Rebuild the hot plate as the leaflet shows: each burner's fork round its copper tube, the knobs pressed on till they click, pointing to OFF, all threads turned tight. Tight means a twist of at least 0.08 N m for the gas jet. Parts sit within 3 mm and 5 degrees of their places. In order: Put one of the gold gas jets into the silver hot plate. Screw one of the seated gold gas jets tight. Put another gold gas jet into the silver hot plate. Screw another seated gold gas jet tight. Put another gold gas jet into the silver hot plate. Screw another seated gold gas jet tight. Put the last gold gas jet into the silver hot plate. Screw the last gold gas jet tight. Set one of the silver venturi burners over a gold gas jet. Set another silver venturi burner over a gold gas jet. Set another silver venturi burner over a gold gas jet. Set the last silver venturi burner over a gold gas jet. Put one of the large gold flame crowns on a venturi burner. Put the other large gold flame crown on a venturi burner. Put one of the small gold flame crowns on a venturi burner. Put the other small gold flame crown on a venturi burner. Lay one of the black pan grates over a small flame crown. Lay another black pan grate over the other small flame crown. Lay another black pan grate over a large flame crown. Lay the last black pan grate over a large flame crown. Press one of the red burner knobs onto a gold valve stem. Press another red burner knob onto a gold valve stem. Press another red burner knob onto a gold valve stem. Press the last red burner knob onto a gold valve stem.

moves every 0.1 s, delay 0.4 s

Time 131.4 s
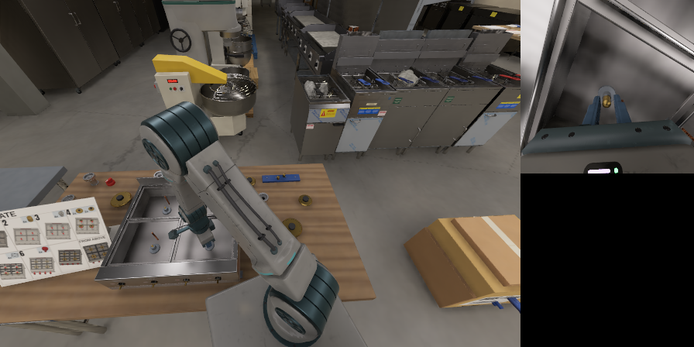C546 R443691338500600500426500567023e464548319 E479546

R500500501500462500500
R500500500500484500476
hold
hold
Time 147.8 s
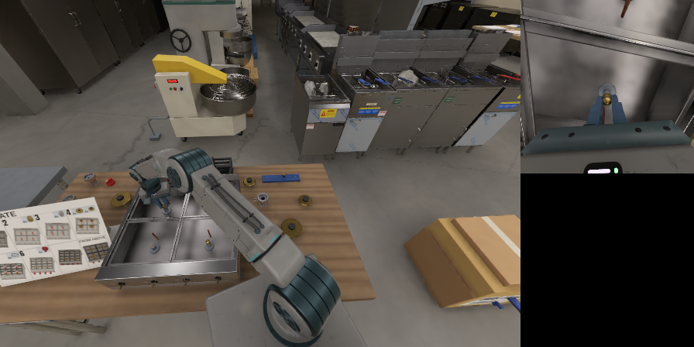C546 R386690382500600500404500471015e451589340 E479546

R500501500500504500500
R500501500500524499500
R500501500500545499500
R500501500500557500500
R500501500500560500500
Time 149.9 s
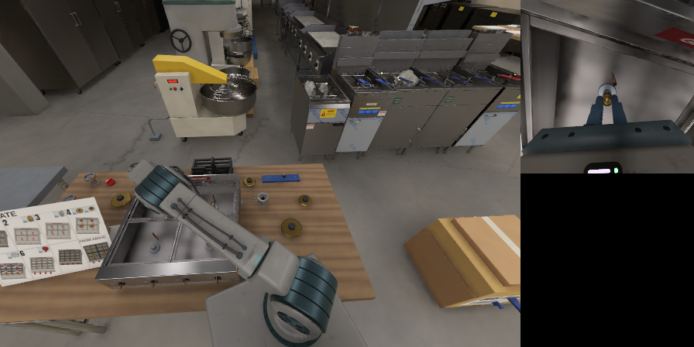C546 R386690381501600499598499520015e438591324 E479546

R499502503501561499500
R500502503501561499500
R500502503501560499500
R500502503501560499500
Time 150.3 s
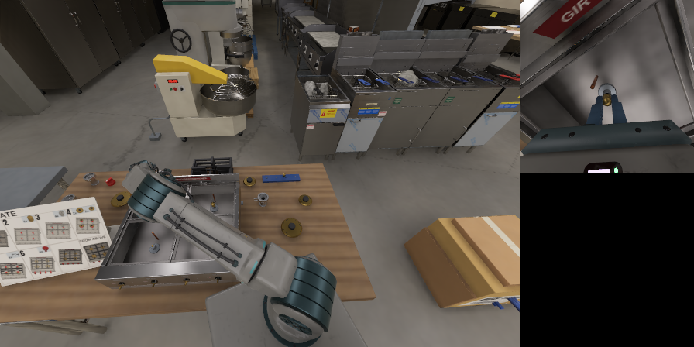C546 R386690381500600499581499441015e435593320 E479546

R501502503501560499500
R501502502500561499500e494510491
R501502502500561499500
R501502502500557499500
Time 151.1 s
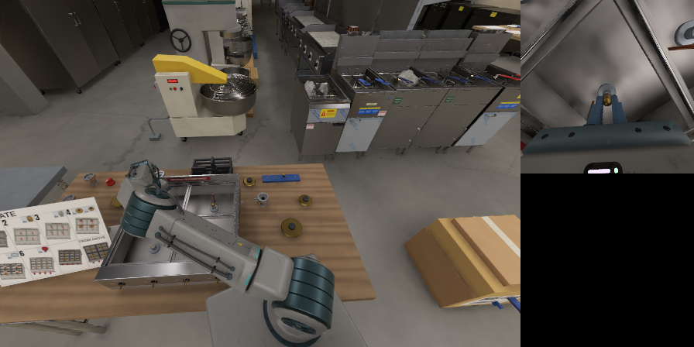C546 R385690382500600500435500424015e431598314 E479546

R500502500500499500510
R500502500500499500509
hold
hold
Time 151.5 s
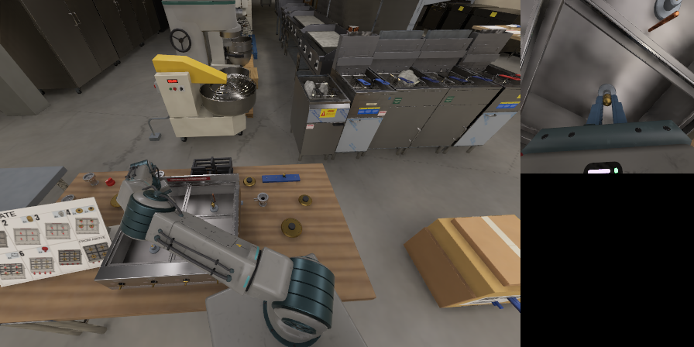C546 R385690382500600500424500434014e430599314 E479546

R500500500500496500500
R500500500500477500500
R500500500501456500500
R501499500501443500500
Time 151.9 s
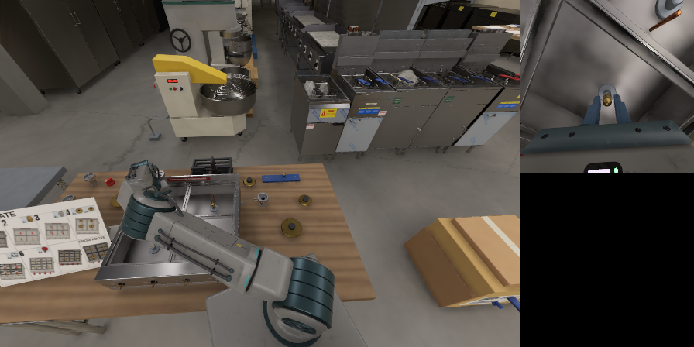C546 R385691382500600500425500434023e431599314 E479546

R501499500500441501500e503494505
R501500501500441501500
R501500501500440500500
R500499500500440500500
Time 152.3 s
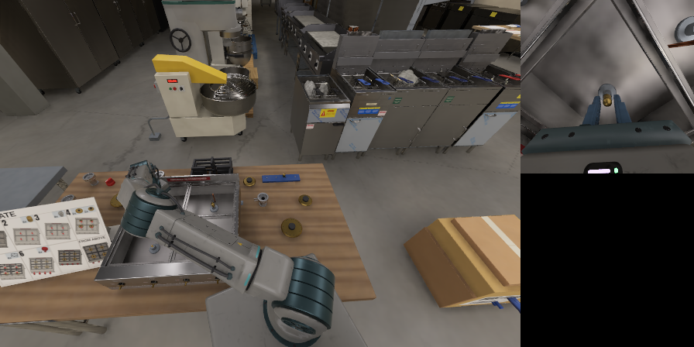C546 R385691382501600500466501406023e432597315 E479546

R500499500500440500500
R500500500500441501500
R500500500500441501500
R500499501500440501500
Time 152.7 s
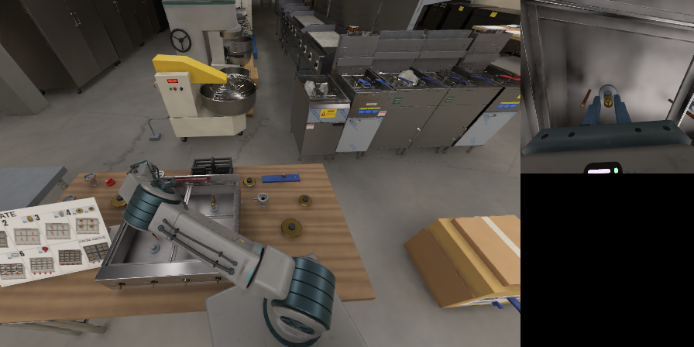C546 R386691382501600500546500411023e433595318 E479546

R501500500500440500500
R501500500500440500500
R500499500500441500500e505498509
R500499500500441500500
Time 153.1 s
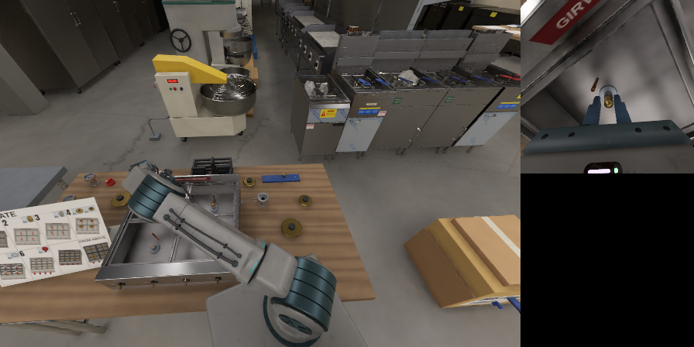C546 R385691382500600500597500474023e436592322 E479546

R500500500500440500500
R500500500500440501500
R501500501500440501500
R501499500500441500500
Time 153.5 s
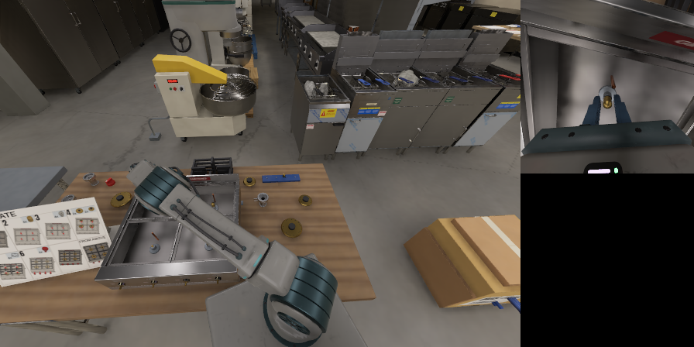C546 R386691382501600500584499554023e439591325 E479546

R500499500500441500500
R500499500500440500500
R500500500500440501500e506499508
R501500500500440501500
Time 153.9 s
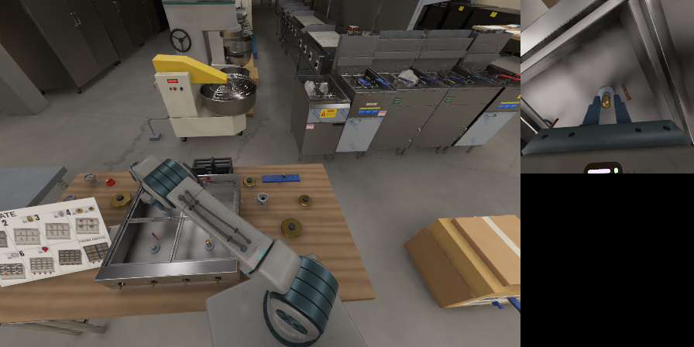C546 R386691382500600500527500596023e441589329 E479546

R500500500500444500500
R500500500500464500500
R500500500500485500500
hold
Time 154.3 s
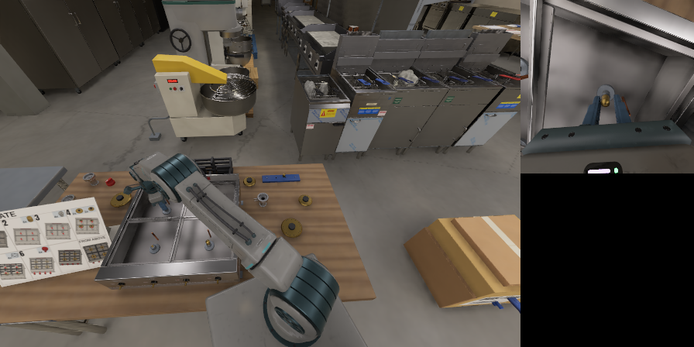C546 R386691382500600500438500579023e445589334 E479546

hold
R500500500500501500476
R500500500
hold
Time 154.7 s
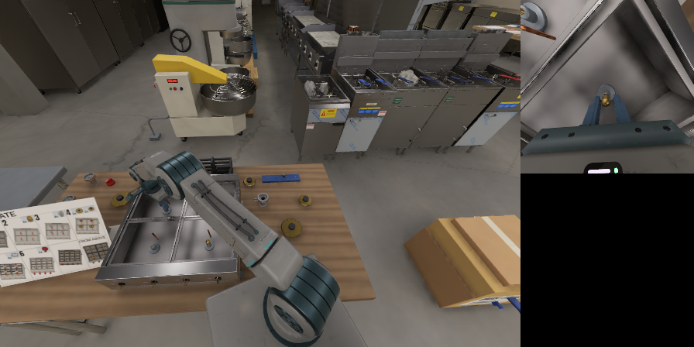C546 R386691382501600500416501555023e446589335 E479546

hold
hold
hold
R498500501500523501500
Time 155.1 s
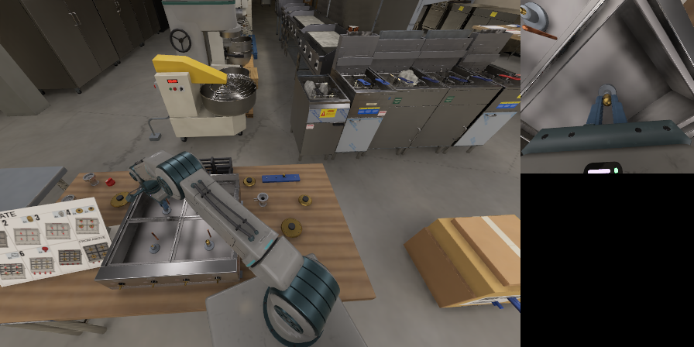C546 R386691382501600500417501555015e446589335 E479546

R498500501500546500500
R498500501501559500500
R497500501501560500500
R497500501501561500500
R497500501501561500500
R497500502501561500500
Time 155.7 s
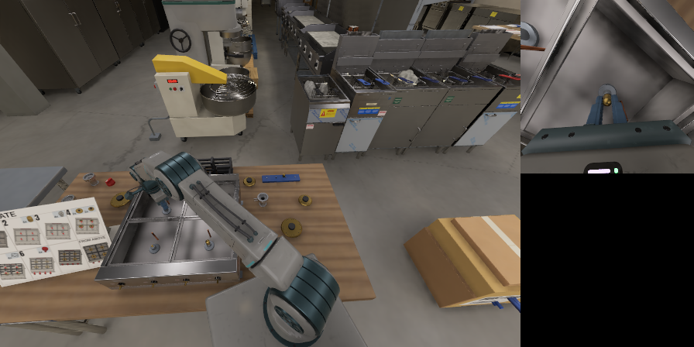C546 R386691382501600499444501583015e444589333 E479546

R497500502501561500500
R497500503501561500500e490505487
R498500503501561500500
R498500504501561500500
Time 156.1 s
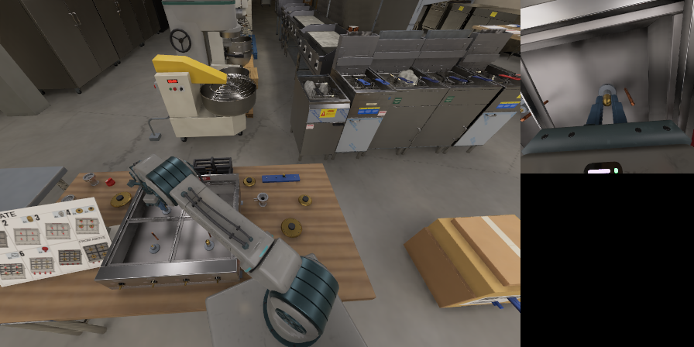C546 R386691381501600500523500597015e441589329 E479546

R498500504501561500500
R498500504501561500500
R498500504502561500500
R499500504502561499500
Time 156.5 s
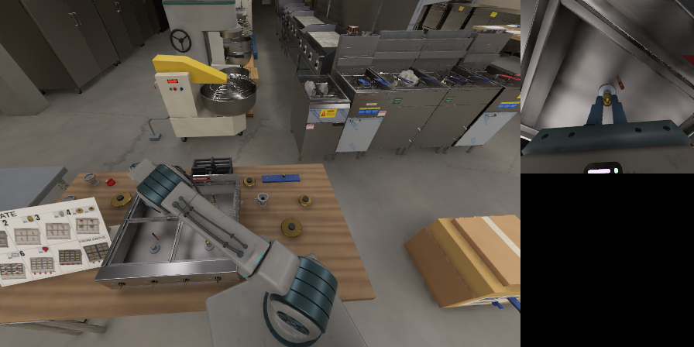C546 R386691381501600499588499548015e438591325 E479546

R499500504501561499500
R499500503501561499500e492509489
R500500503501560499500
R500500503501560499500
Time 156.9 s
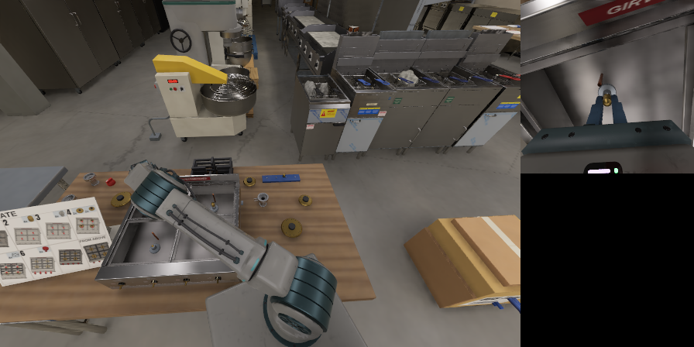C546 R386691381501600499594499467015e435593321 E479546

R500500503501561499500
R501500503501561499500
R501500502501561499500
R501500502500561499500e495509493
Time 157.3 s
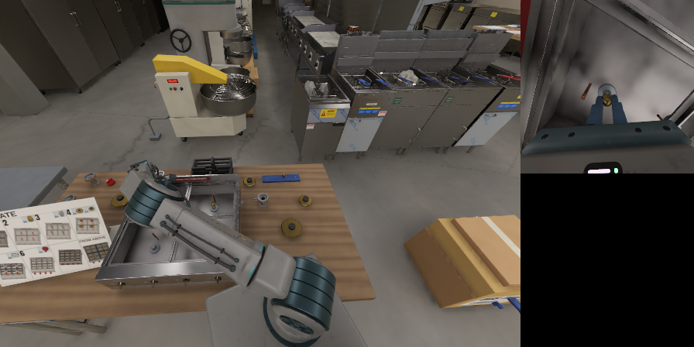C546 R386691381501600499540499408015e433595317 E479546

R501500502500557499500
R501500501500537499500
R500500501501516500500
hold
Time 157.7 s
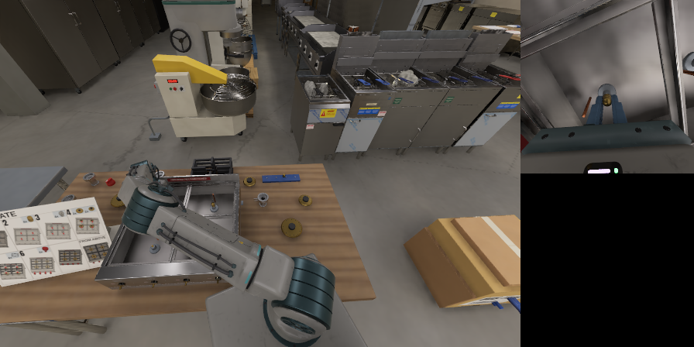C546 R386691382500600500458500409015e431598315 E479546

hold
R500500501500500500510
R500500500500500500509
R500500500
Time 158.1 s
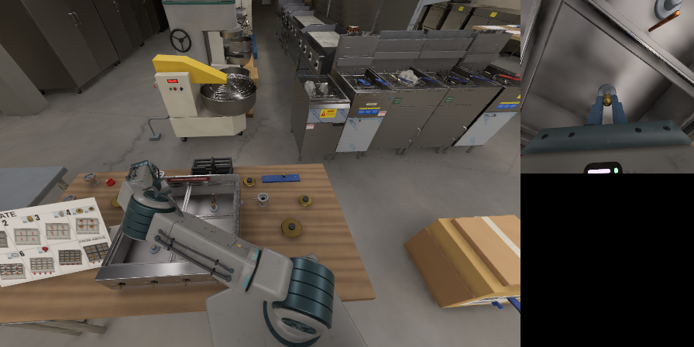C546 R385691382500600500424500435015e430599313 E479546

hold
R500500500500496500500
R500500500500477500500
R500500500500456500500
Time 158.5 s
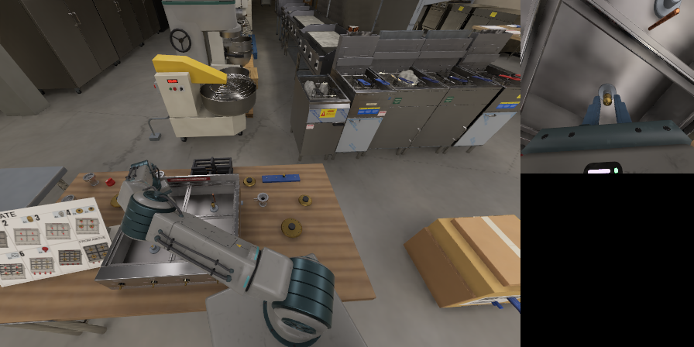C546 R386691382500600500424500435024e430599313 E479546

R500499500500444501500
R500499500500441501500e503495504
R501499500500441501500
R501500500500441500500
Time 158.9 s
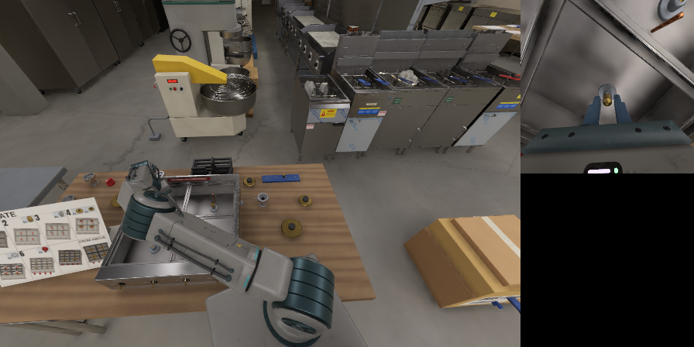C546 R385691382501600500438500422024e431599314 E479546

R501500501500441501500
R500500501500441501500
R500500500500441501500
R500499500501441500500
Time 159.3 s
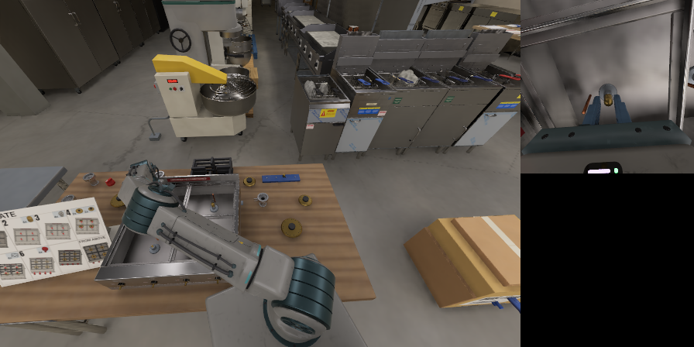C546 R386691382501600500514500401024e433596317 E479546

R501499501501441501500
R500499500500441501500
R501500500500441500500
R500500500500441500500
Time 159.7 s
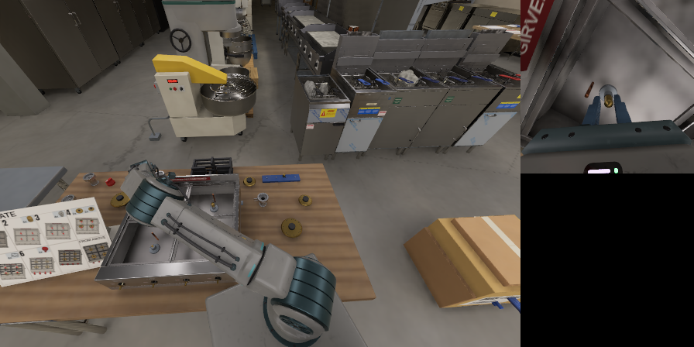C546 R386691382501600500582499443024e435593320 E479546

R500499500500441500500e505498508
R500499500500441500500
R500500499500441500500
R501500500500442501500
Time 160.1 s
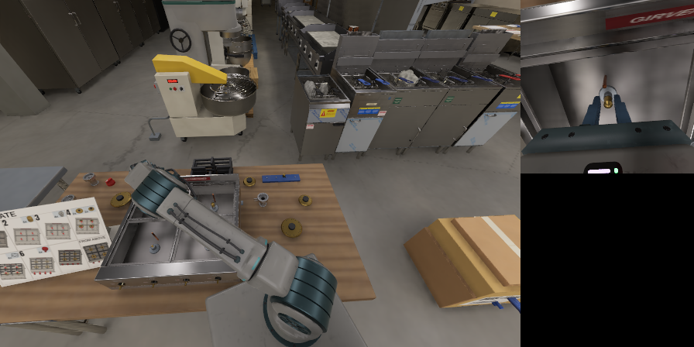C546 R386691382501600500598499521024e438591324 E479546

R501500501500442501500
R500499500500441500500
R500500499500441500500
R500500500500441500500
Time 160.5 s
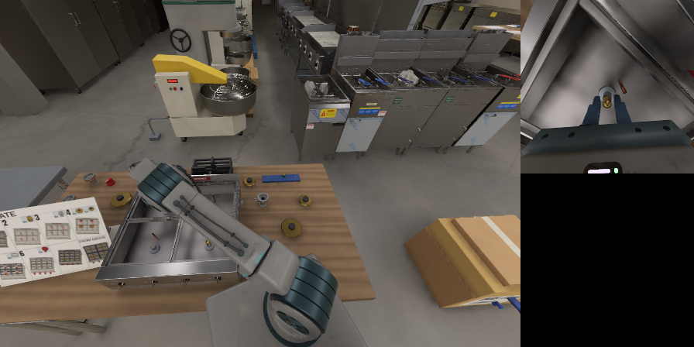C546 R386691382501600500551499586024e441590328 E479546

R501500501500441501500
R500499500500445501500
R501499500500464500500
R500499500500485500500
